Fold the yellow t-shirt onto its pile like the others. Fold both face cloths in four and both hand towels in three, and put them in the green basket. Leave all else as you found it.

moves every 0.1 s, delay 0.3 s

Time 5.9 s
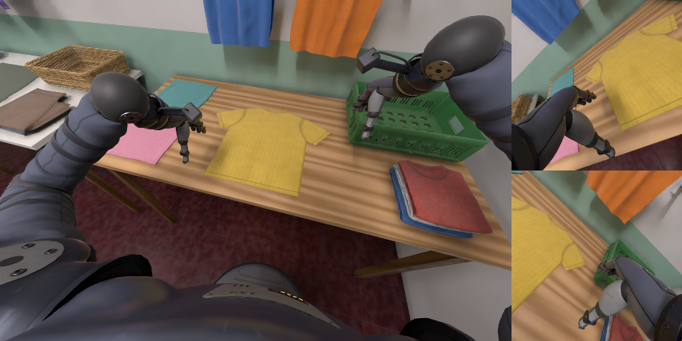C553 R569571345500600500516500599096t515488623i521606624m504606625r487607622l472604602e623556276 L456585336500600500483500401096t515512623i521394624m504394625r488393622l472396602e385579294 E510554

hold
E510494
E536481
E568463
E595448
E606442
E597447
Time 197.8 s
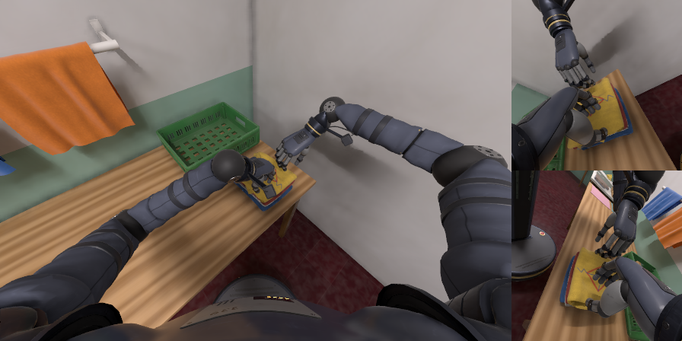C552 R532617352494600503408496460040t515520624i521575625m504574625r487575622l472576609e607564304 L504617328502600503438504421041t515481624i521425625m504425625r487425621l473422609e418606287 E497552

R516490509499515500500t500497500i500503500m500503500r500504500l501503500 L475490487499494500500m500497500l500497500
R518492510498515499500 L472492485499494501500t500505500i500495500m500495500r500495500l500496500
R519494511498514499500t500498500i500502500m500502500l500502500 L471495485500494501500m500497500l500497500
R515497509499511500500e507494494 L476498488500496500500t501504500i500497500m500497500r500497500l500497500
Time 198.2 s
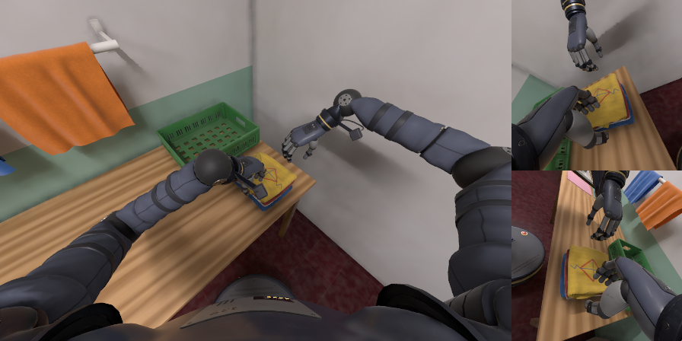C552 R538611355495600502401496484047t515516624i521578625m504578625r487578622l472581609e613562300 L495611323503600503446504416052t515487624i521420625m504419625r488419622l473417609e412606285 E497552

R511499506499508500500 L484499492499497500500r500498500
L492500496
R502500501 L498500499
hold
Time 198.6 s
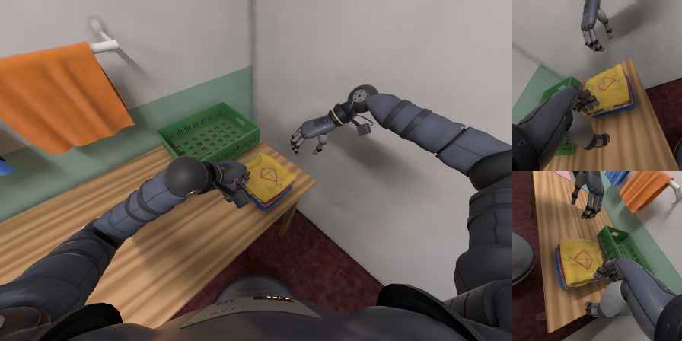C552 R545609359496600500400496503051t515514624i521580625m504580625r487580622l472583609e616560297 L484609318502600503453504412061t515491624i521415625m504415625r488415622l472413609e404605279 E497552

hold
E502500
E518496
E542490
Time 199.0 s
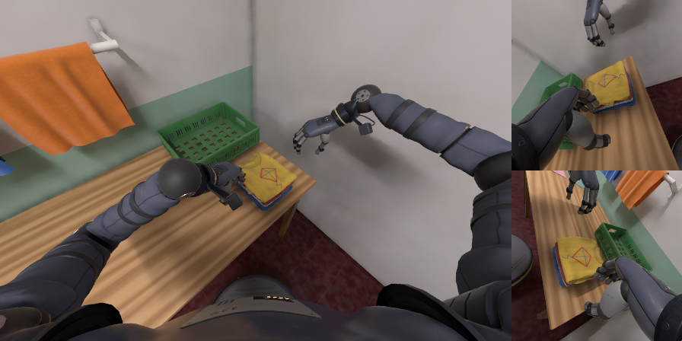C552 R546609360496600499400496505051t515514624i521580625m504580625r487580622l472583609e616560297 L482609317502600503454503411062t515492624i521415625m503415625r487414621l472412609e404605279 E497552

E562486
E563485
E544490
hold
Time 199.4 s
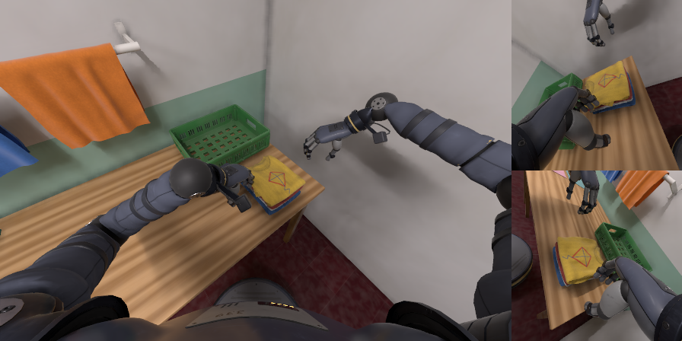C550 R564609352496600500402496519051t515514624i521580625m504580625r487580622l472583609e624560280 L494610318502600502441503419062t515492624i521415625m503415625r487414621l472412609e412606292 E505550

hold
hold
hold
hold
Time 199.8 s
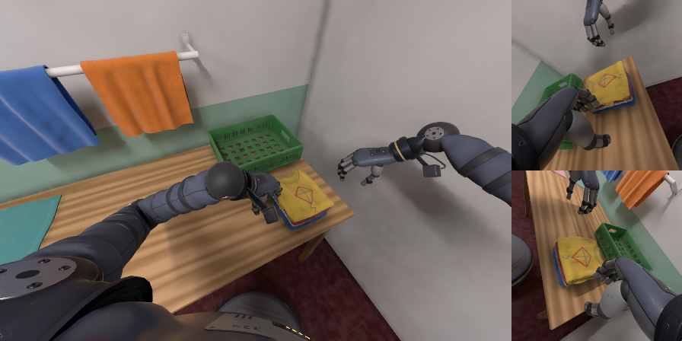C548 R581610340496600501406496533051t515514624i521580625m504580625r487580622l472583609e630561260 L508610318502600502430503429062t515492624i521415625m503415625r487414621l472412609e422606304 E514548

hold
B499500500
B491500500
B477500499
B462500493
B453501487
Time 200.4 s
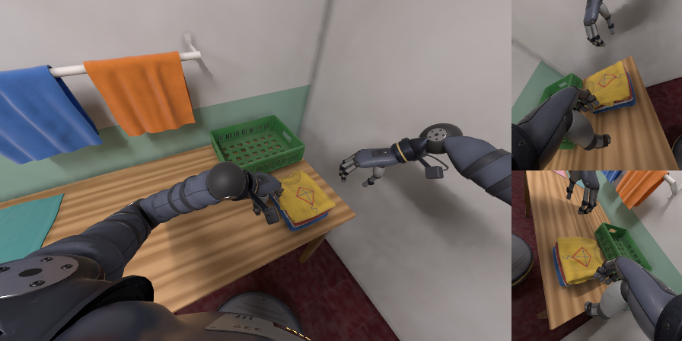C548 R581610340496600500406496533051t515514624i521580625m504580625r487580622l472583609e629561259 L508610317502600502430503429062t515492624i521415625m503415625r487414621l472412609e421606302 E514548

B451502487
B456502488
L501501503500500500500 B468502491
B484502493
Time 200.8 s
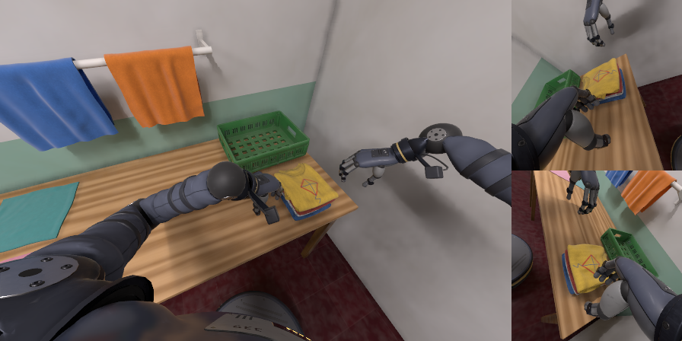C548 R582610340496600501406496533051t515514624i521580625m504580625r487581622l472583609e630561257 L508610318503600502430503429062t515492624i521415625m503415625r487414621l472412609e422607302 E514548

B496502499
B501502514
B503502529
L497500500 B503502542
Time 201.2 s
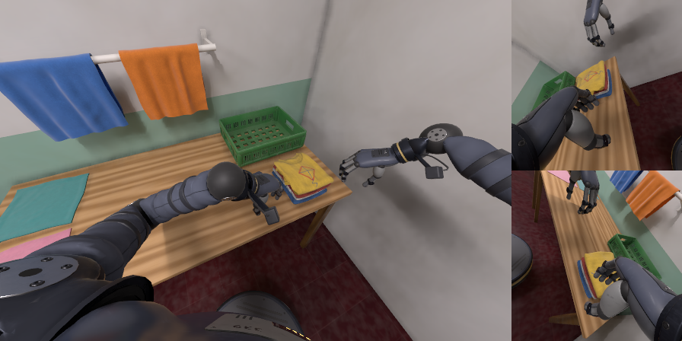C548 R582610340496600501406496533051t515514624i521580625m504580625r487581622l472583609e630561261 L508610318503600503430504429062t515492624i521415625m504415625r487414621l473412609e422607305 E514548

R497499500 B503502552
B504502560
R499500501 B505502566
B505502570
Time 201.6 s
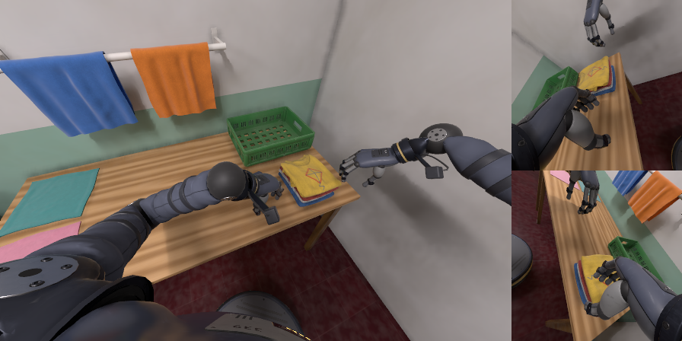C548 R581610340496600501406496533051t515514624i521580625m504580625r487581622l472583609e629561263 L508610318502600502430503429062t515492624i521415625m504415625r487414621l473412609e419606303 E514548

L499500500 B505502573
B505502574
B505502573
B504502570
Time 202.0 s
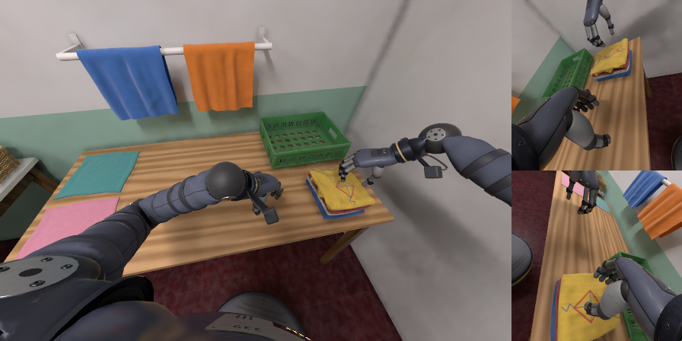C548 R581610340496600500406496533051t515514624i521580625m504580625r487581622l472583609e628561264 L507610318502600502430503429062t515492624i521415625m504415625r487414621l473412609e419606302 E514548

B504502564
B504502557
B503502548
B502502537
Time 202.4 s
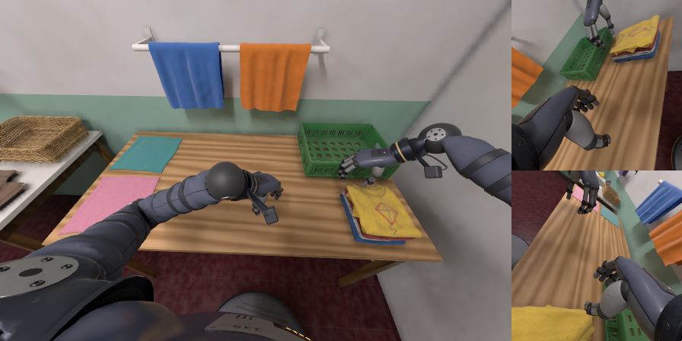C548 R581610340496600500406496533051t515514624i521580625m504580625r487581622l472583609e629561263 L507610318503600502430503429062t515492624i521415625m504415625r487414621l473412609e419606302 E514548

R501500499 L501500499 B501502526
B501502514
R502500498 L502499499
hold
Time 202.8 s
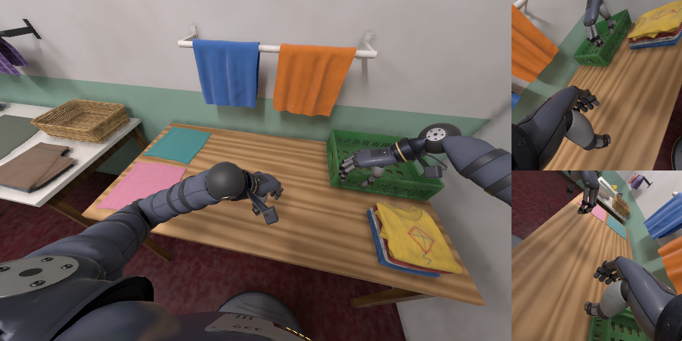C548 R581610340496600500406497533051t515514624i521580625m504580625r487581622l472583609e630561261 L508610318503600502430503429062t515492624i521415625m504415625r487414621l472412609e421606303 E514548

hold
hold
hold
hold
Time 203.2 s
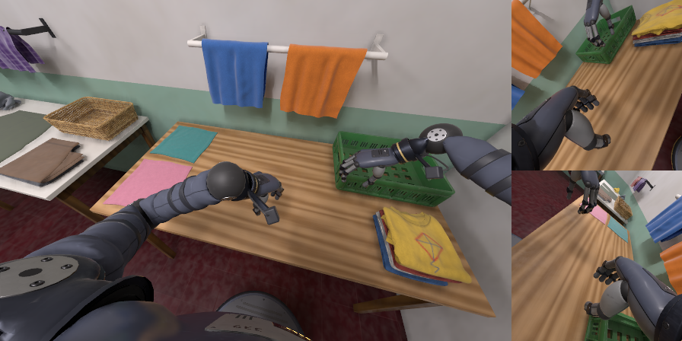C548 R581610340496600500406496533051t515514624i521580625m504580625r487581622l472583609e630561260 L508610318503600502430503429062t515492624i521415625m504415625r487414621l473412609e422606304 E514548

hold
L491501504t500501500i500499500m500499500r500499500l500499500 B500500500
L481503509t500503500i500497500m500497500r500497500
L469506514l500499500
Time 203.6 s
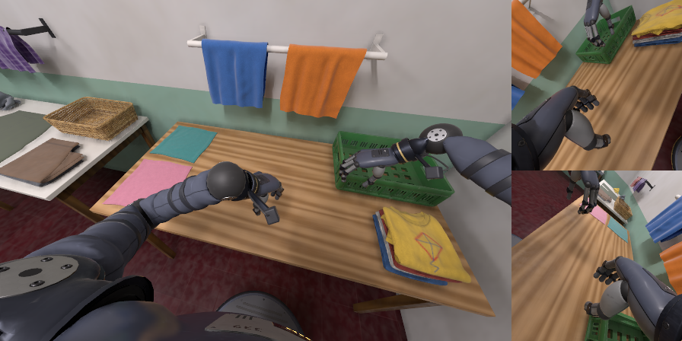C548 R581610340496600501406496533051t515514624i521580625m504580625r487581622l472583609e630561260 L508610318503600502430503429062t515492624i521415625m504415625r487414621l473412609e422606304 E514548

L462508517500501500500t500503500i500496500m501496500r500497500l500497499
L459508519r500498500l500497499
L459508519t500503500i500497500m500497500r500497500l500497499
L459509519t500503500i500498500m500497500r500497500l500497499
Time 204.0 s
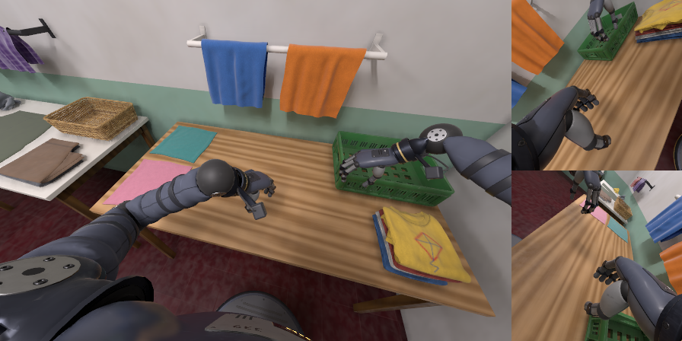C548 R581610340496600501406496533051t515514624i521580625m504580625r487581622l472583609e630561260 L498612322502600502430503429067t515494624i521412625m504412625r487412621l472410609e406603298 E514548

L459509519499500501500t500504500i500497500m500497500r500497500l500497499
L459510519i500497500m500497500r500497500l500497499
L460510519500501500500t500503500i500497500m500497500r500497500l500497499
L460510518t500503500i500497500m500497500r500497500
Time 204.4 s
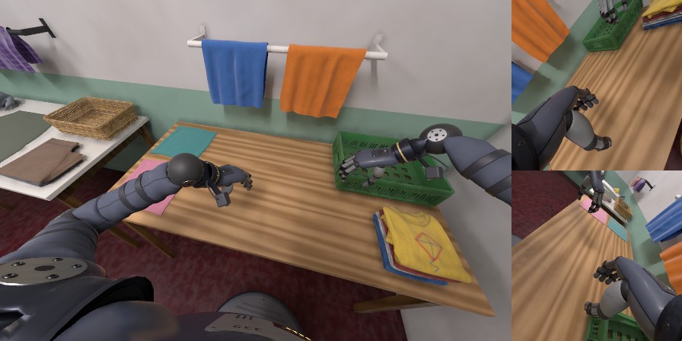C548 R581610340496600501406496533051t515514624i521580625m504580625r487581622l472583609e630561260 L479616330502600502429503430074t515498624i521409625m504408625r487408622l472407608e387593287 E514548

L460510518t500503500i500497500m500497500r500497500l500497499
L459511518t500503500i500497500m500497500r500497500
L459511518t500503500i500497500m500497500r500497500l500497499
L460511518500501501500
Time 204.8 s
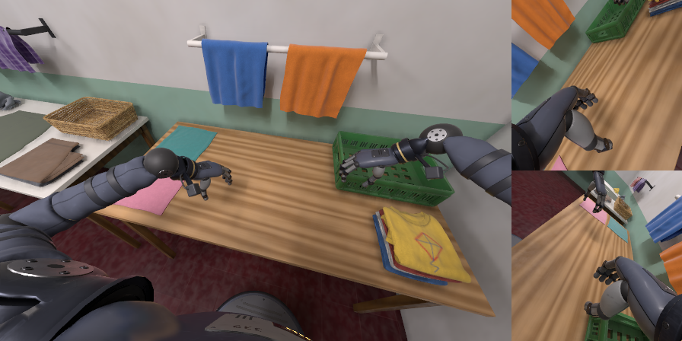C548 R581610340496600501406496533051t515514624i521580625m504580625r487581622l472583609e630561260 L461620338502600501428502430082t515502624i521405625m504405625r487404622l472404607e374578277 E514548

L460511518t500502500i500498500m500498500r500498500
L458511518t500501500
L457511519t500501500l500498499
L457511519r500499500
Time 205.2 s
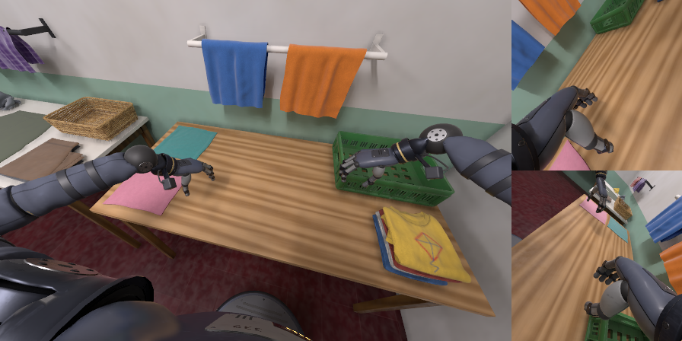C548 R581610340496600501406496533051t515514624i521580625m504580625r487581622l472583609e630561260 L443625346501600501427502431089t515505624i521401625m504401625r487401622l472402606e369565273 E514548

L457511519t500501500i500499500m500499500
L458513518r500499500
L460515516t500501500m500498500r500499500l499498499
L463517515m500499500
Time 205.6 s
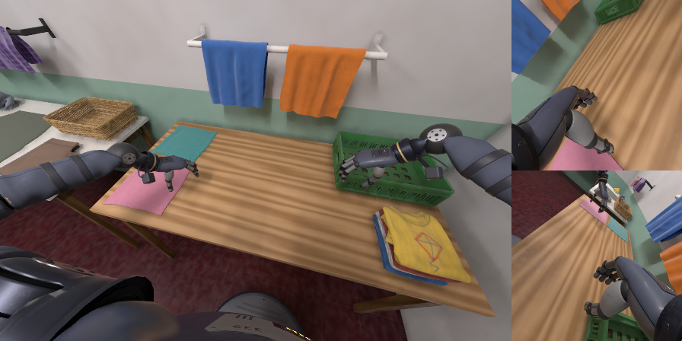C548 R581610340496600501406496533051t515514624i521580625m504580625r487581622l472583609e630561260 L424630354501600501428502431091t515506624i522400625m504401625r487400622l473401605e368561272 E514548

L466519514
L470526511l500499499
L475532508
L486528505
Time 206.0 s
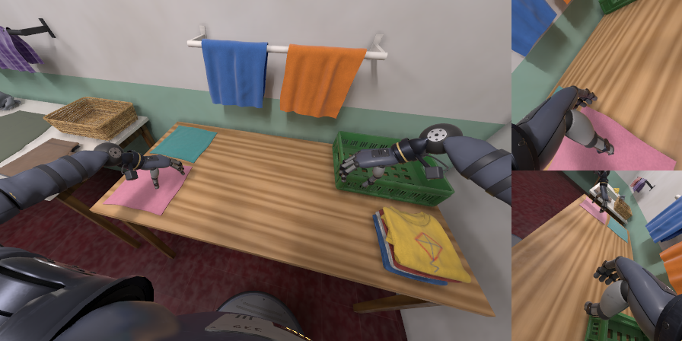C548 R581610340496600501406496533051t515514624i521580625m504580625r487581622l472583609e630561260 L406637361502600501428502431093t515508624i522399625m504399625r487399622l472400605e370570272 E514548

L496520502
L500510500
hold
L500500499
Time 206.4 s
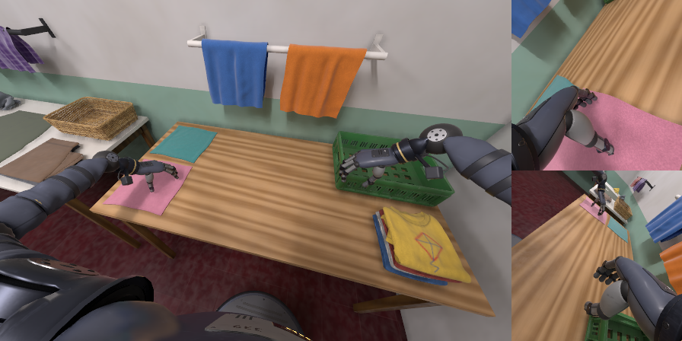C548 R581610340496600501406496533051t515514624i521580625m504580625r487581622l472583609e630561260 L398649364502600501428502431093t515508624i522399625m504399625r487399622l473403606e374580274 E514548

hold
hold
hold
L500501500
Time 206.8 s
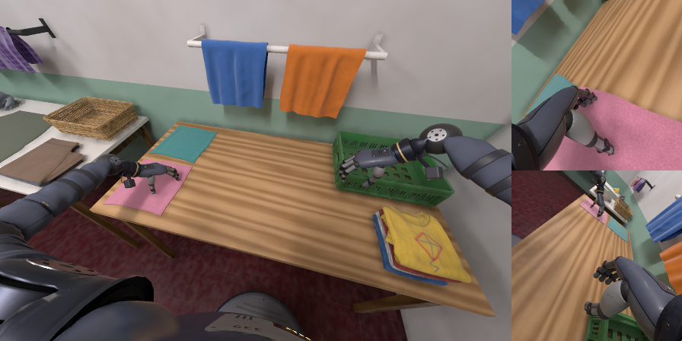C548 R581610340496600501406496533051t515514624i521580625m504580625r487581622l472583609e630561260 L398651364501600501428502431093t515508624i522399625m504399625r487399622l473403606e374580274 E514548

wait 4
L500500500
hold
hold
L504501499
L511501498
L519500496
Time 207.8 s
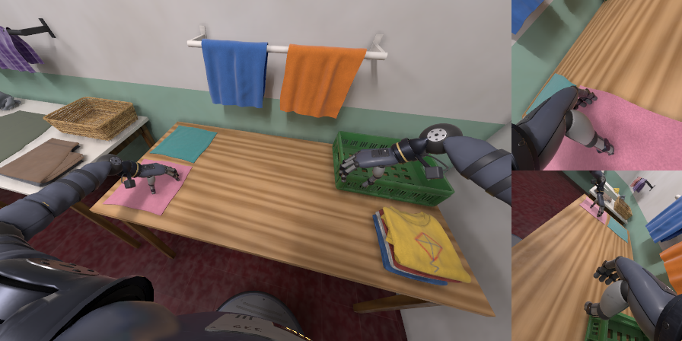C548 R581610340496600501406496533051t515514624i521580625m504580625r487581622l472583609e630561260 L398651364501600501428502431093t515508624i522399625m504399625r487399622l473403606e374581274 E514548

L526500495
L531501494t501499500
L533502494
L532502494
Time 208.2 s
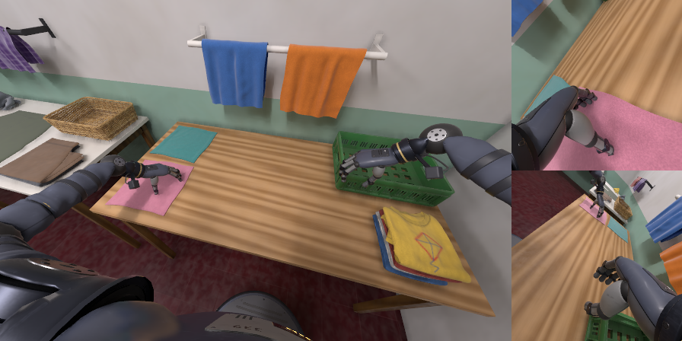C548 R581610340496600501406496533051t515514624i521580625m504580625r487581622l472583609e630561260 L404651363501600501428502431094t515508624i522399625m504399625r487399622l473403606e374580273 E514548

L532502494
L532502494t501498501
L532501494
L532501494499501499500t502497501
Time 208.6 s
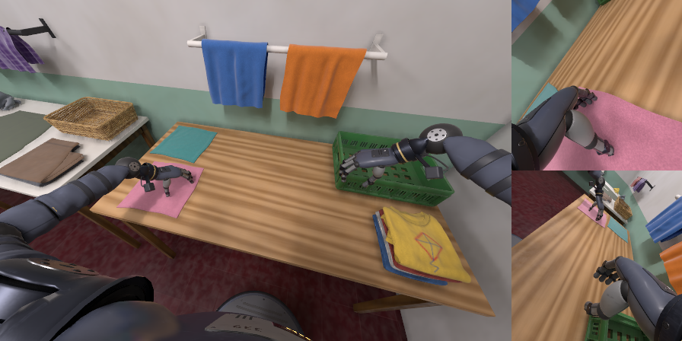C548 R581610340496600501406496533051t515514624i521580625m504580625r487581622l472583609e630561260 L418652361501600501428502431094t514509624i521399625m504399625r487399622l473403606e374581274 E514548

L532502494t502496501
L532502494
L533502493m500499501
L532501493t502497501
